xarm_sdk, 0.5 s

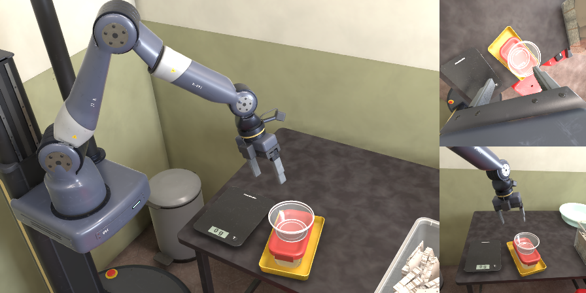R 487 288 230, 28 1 -96, 93 -23 27, 86. Camera 1042 -586 1069, -51 64 -58, 82 56 -11
arm.set_servo_cartesian([487.5, 287.9, 230.4, 164.2, -4.4, 77.2])
arm.set_gripper_position(664)

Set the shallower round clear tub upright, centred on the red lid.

arm.set_servo_cartesian([487.2, 288.2, 232.9, 164.3, -4.3, 77.2])
arm.set_gripper_position(683)
